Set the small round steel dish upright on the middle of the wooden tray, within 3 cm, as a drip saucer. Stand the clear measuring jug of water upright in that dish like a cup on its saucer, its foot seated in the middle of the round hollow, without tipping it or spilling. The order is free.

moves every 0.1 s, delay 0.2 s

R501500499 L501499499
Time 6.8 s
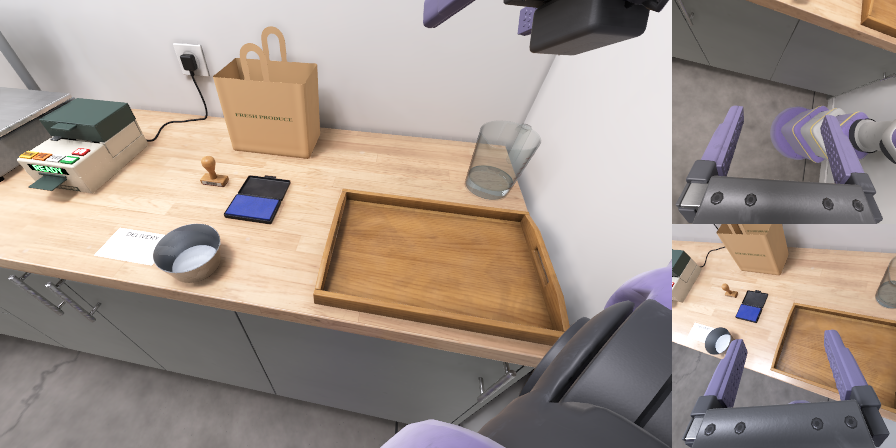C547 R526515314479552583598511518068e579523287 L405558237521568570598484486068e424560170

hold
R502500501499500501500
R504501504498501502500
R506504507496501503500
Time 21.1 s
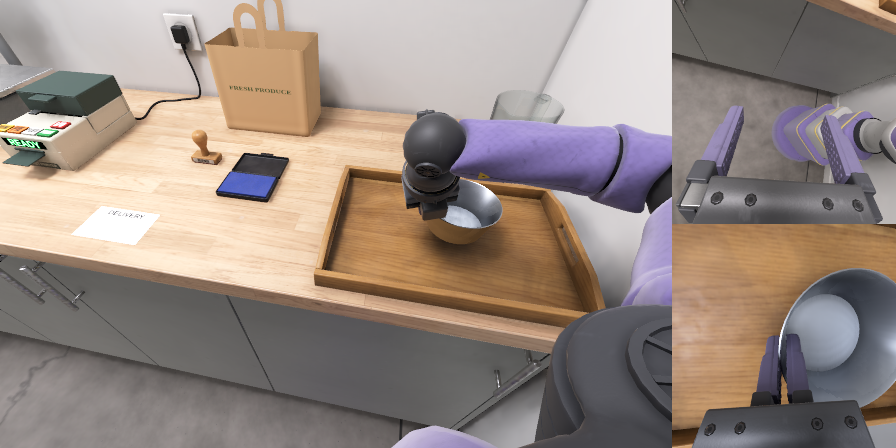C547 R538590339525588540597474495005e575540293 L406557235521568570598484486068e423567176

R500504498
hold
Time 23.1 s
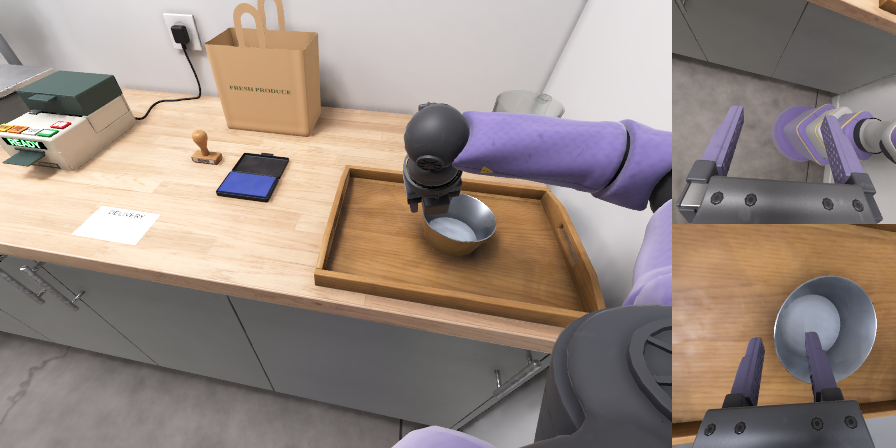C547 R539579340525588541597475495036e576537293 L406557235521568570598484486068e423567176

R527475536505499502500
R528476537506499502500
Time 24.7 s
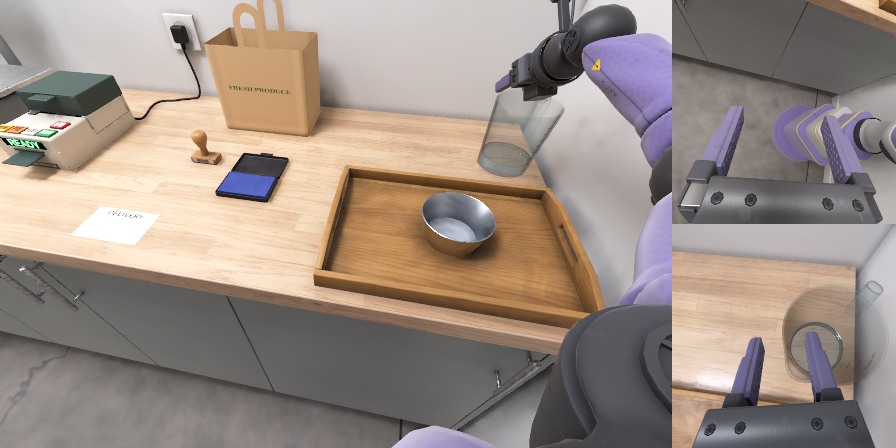C547 R580557387505562579600493499036e574536294 L406557235521568570598484486068e423567175

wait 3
R499499497
hold
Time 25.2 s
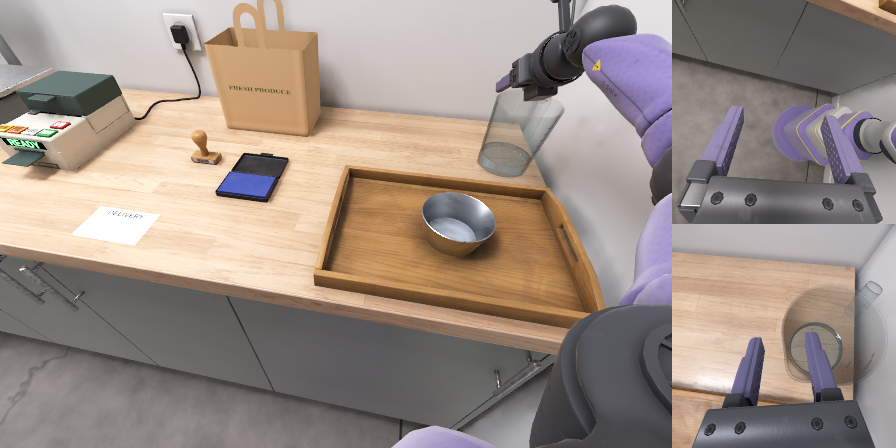C547 R580557387505562579600493499036e574536294 L406557235521568570598484486068e423567175

hold
hold
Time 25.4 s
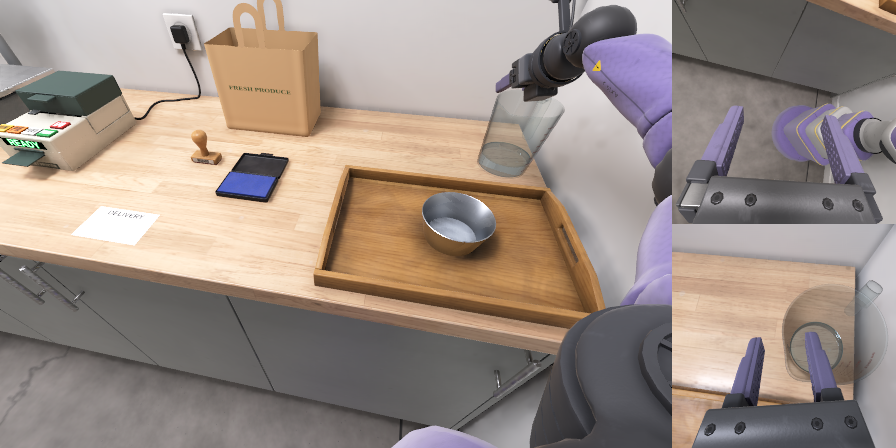C547 R580557386505562579600493499036e575536293 L406557235521568570598484486068e423567175

R500509504
R501518509500502500500
R501521511
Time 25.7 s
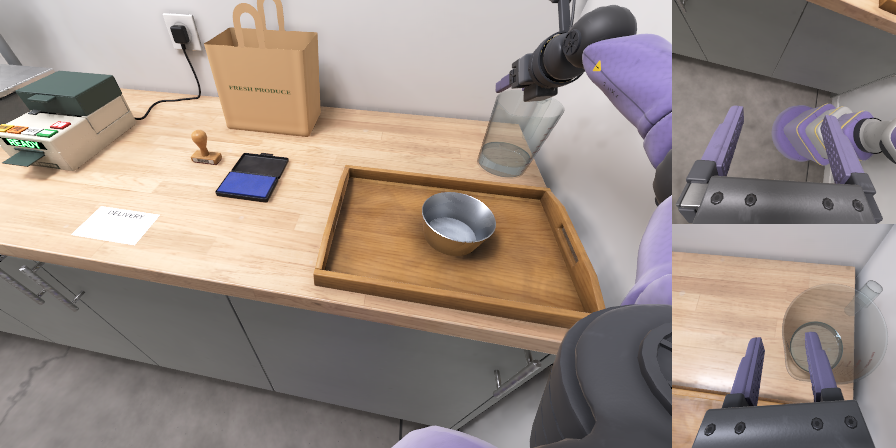C547 R580557387505561579600493499036e574537294 L406557235521568570598484486068e423567175

R501521510501502500500
R500518508
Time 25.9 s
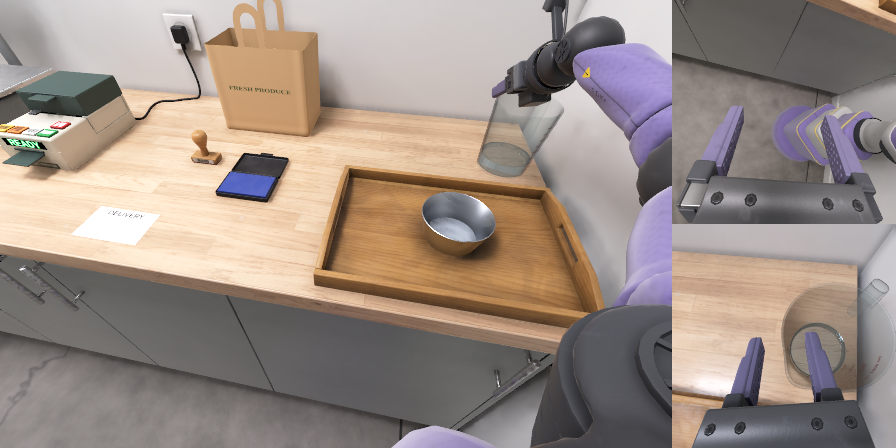C547 R580562389506562578600493498036e571538297 L406557235521568570598484486068e423567175

R500514506
R500507502
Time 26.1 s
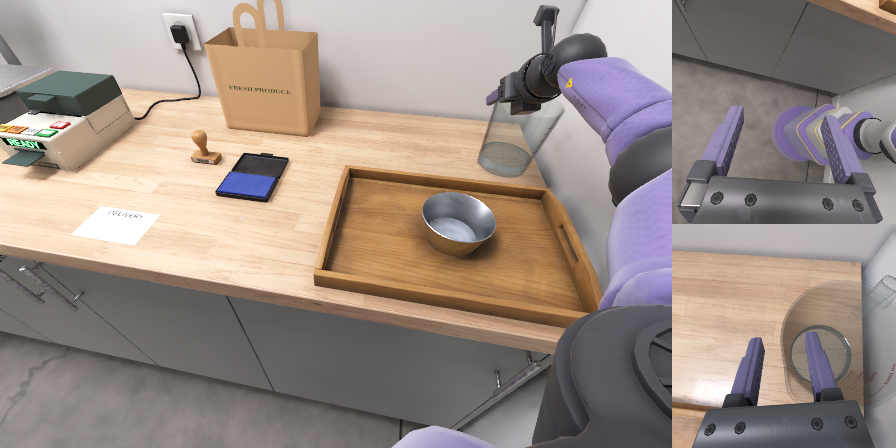C547 R580567392507561579600493496036e568540299 L406557235521568570598484486068e423567175

R500501499
hold
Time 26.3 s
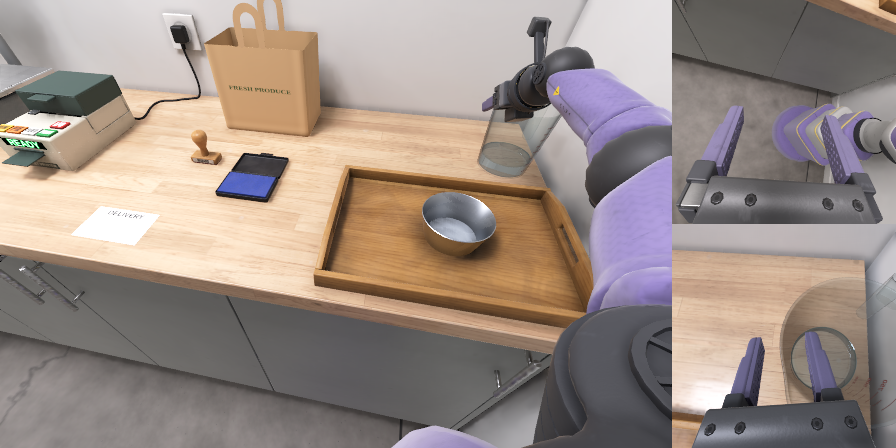C547 R581570393507561579600493496036e565541301 L406557234521568570598484486068e423567175

R499499498500500500464
hold
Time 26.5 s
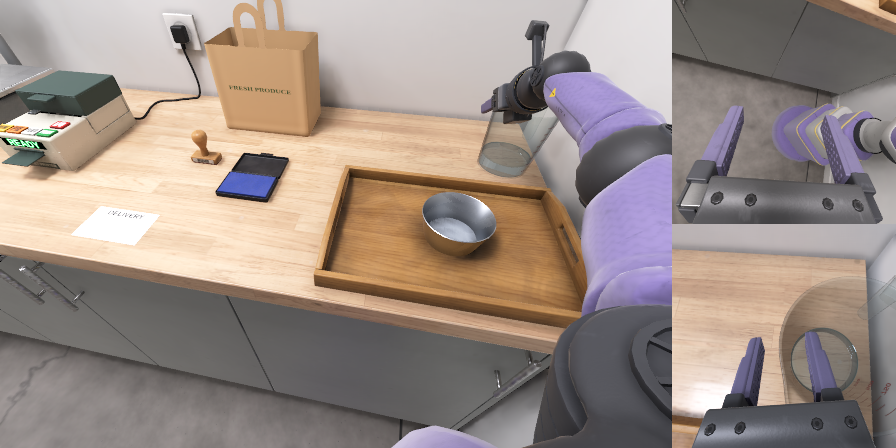C547 R581570394507561579600493496036e565541301 L406557234521568570598484486068e423567175

hold
hold
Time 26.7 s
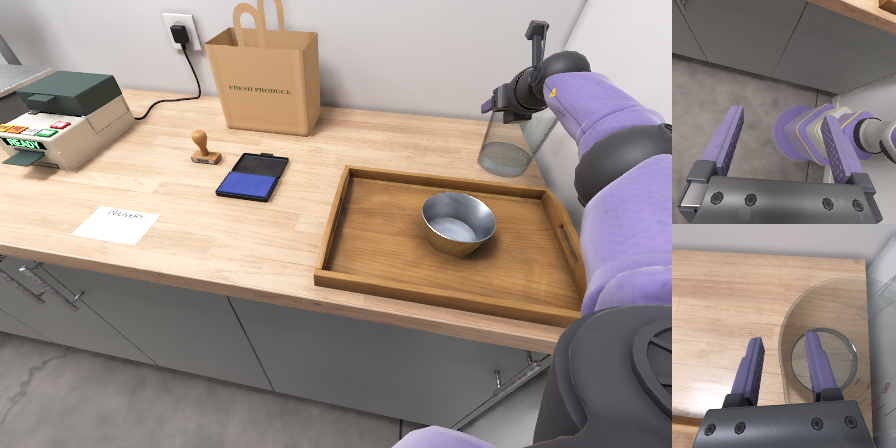C547 R581570394507561579600493496035e565541301 L406557234521568570598484486068e423567175

hold
hold
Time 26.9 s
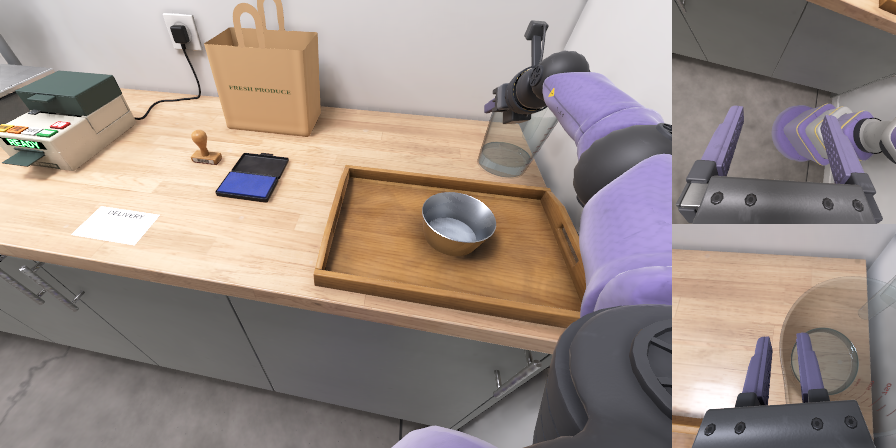C547 R581570394507561579600493496007e565541301 L406557234521568570598484486068e423567175

R500498497
R500492497
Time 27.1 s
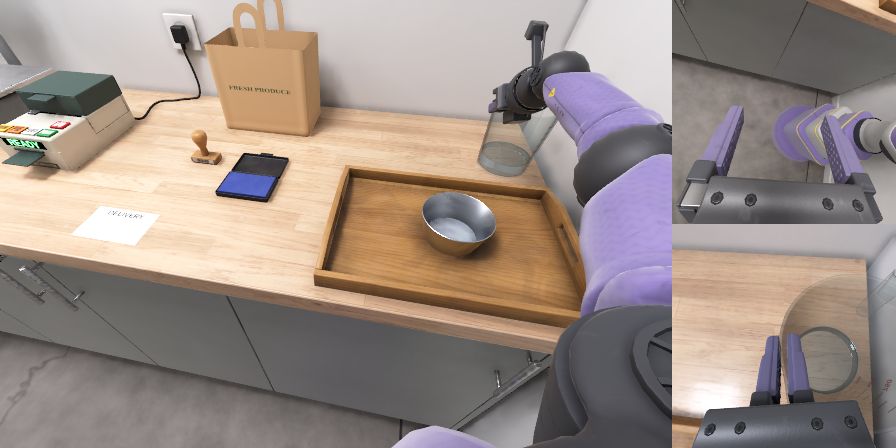C547 R581570394507561579600493496005e565541301 L406557234521568570598484486068e423567175

R500485497
R499477497
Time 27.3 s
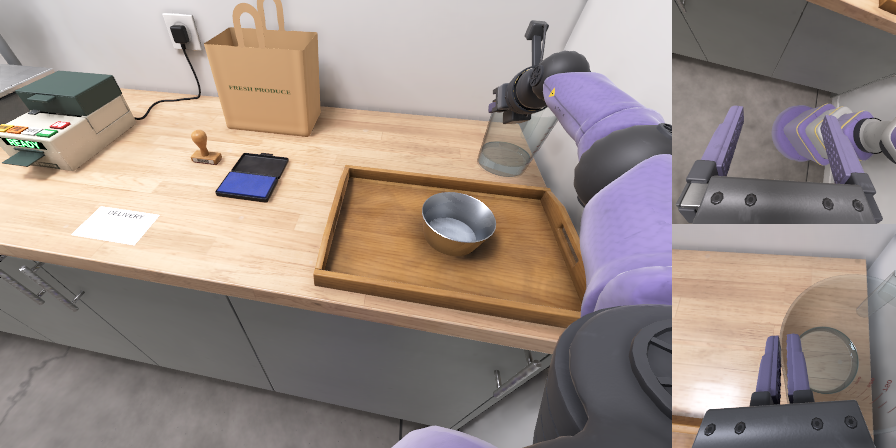C547 R581570393507561579600493496005e565541301 L406557234521568570598484486068e423567175

R498470495
R495468492
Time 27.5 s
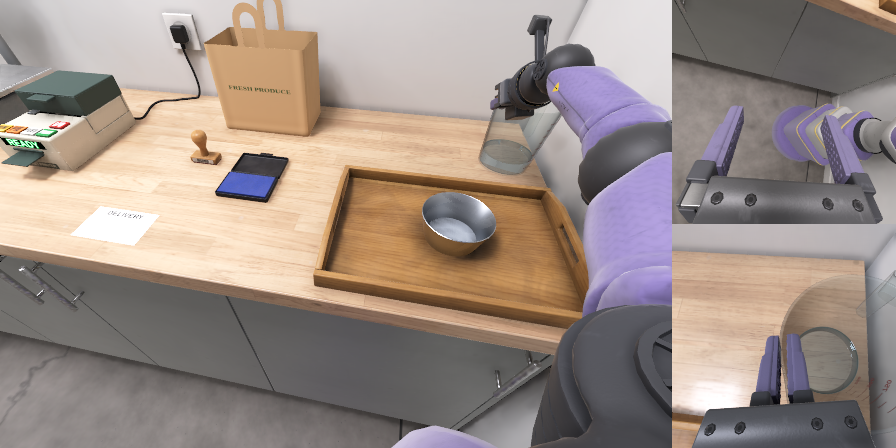C547 R581567393507562578600494496005e566539300 L406557234521568570598484486068e423567175

R492470489
R491476488
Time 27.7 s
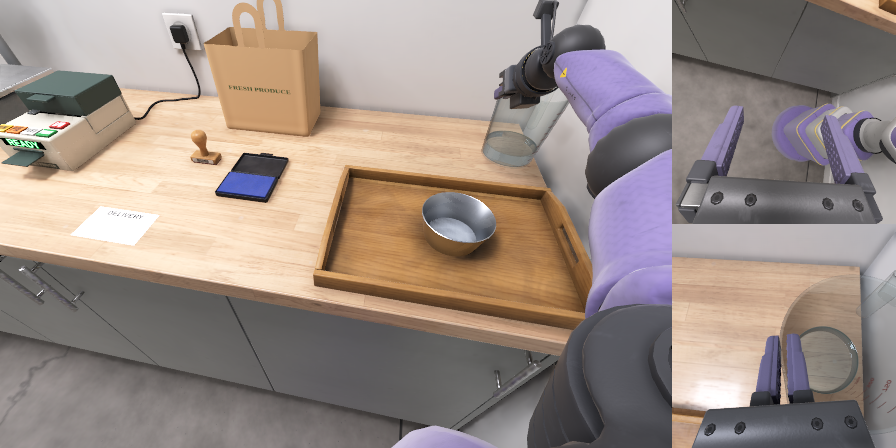C547 R580560392507562578600493496005e567537299 L406557234521568570598484486068e423567175

R492482489
R495490493
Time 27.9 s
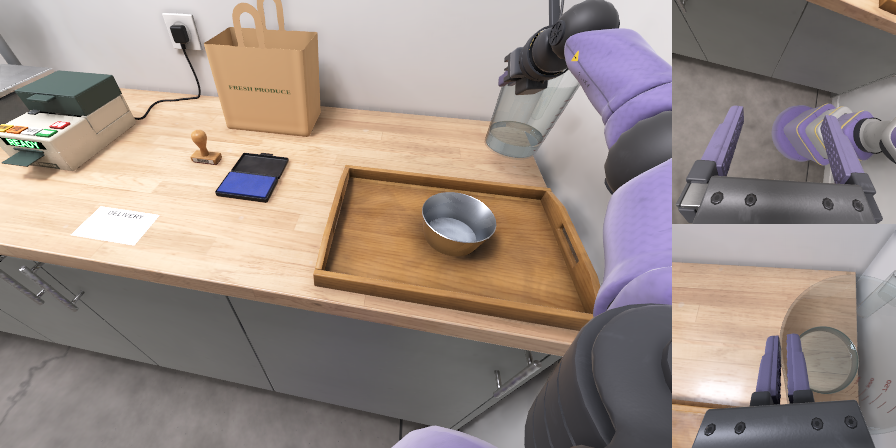C547 R578554390507562578600493496005e570536297 L406557234521568570598484486068e423567175

R498496497
hold
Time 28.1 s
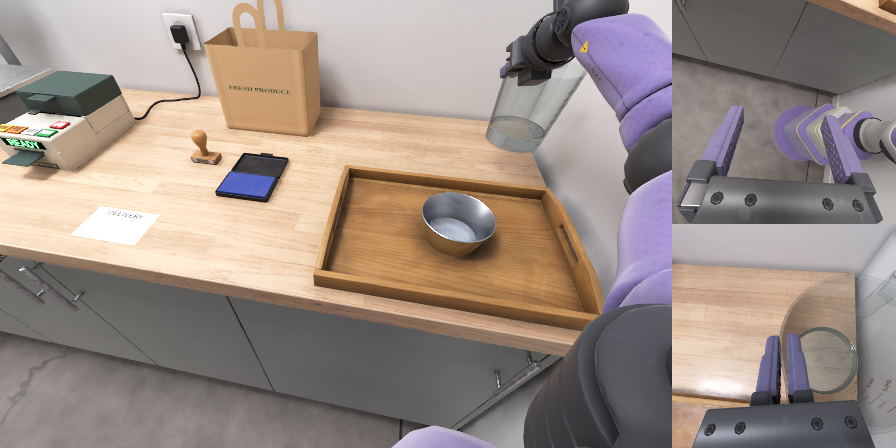C547 R577551388507561579600494496005e571535296 L406557234521568570598484486068e423567175

hold
R494498494500501499500
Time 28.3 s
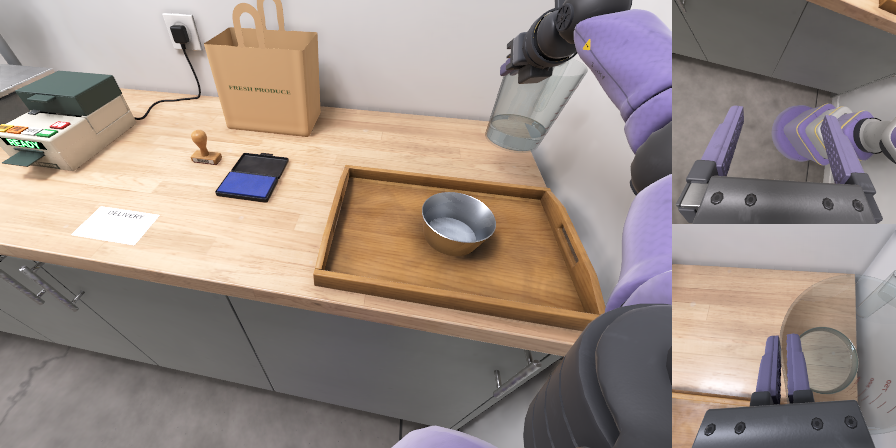C547 R577551388507561579600494496005e571535296 L406557234521568570598484486068e423567175

R488498488500503499500
R482498483500505498500
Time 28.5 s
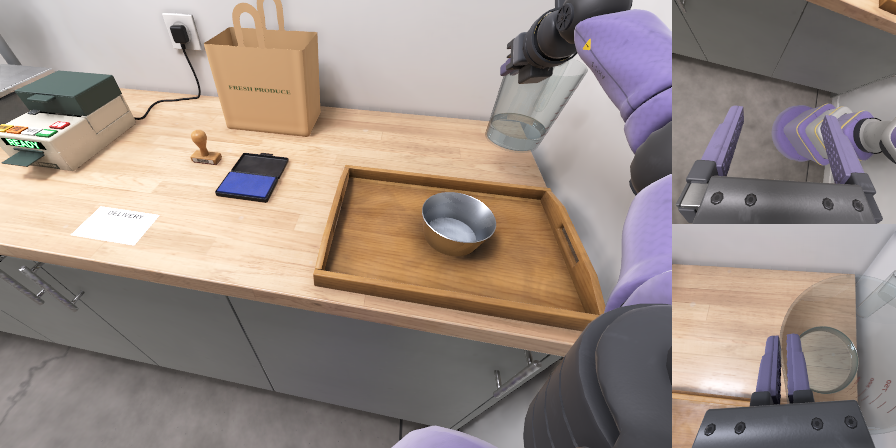C547 R576551388507561579600494496005e572535296 L406557234521568570598484486068e423567175

R476499480501506498500
R471499476501507499500
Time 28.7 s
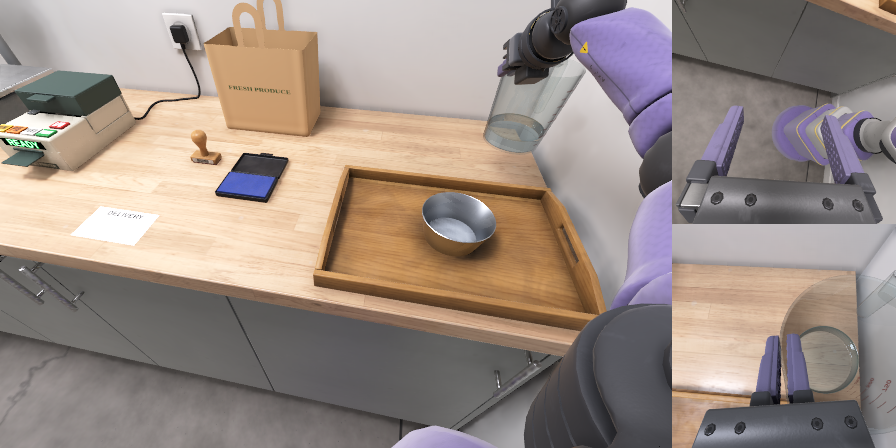C547 R573551385510562578599493492005e574535293 L406557234521568570598484486068e423567175

R468499471500508500500
R467499468500507499500
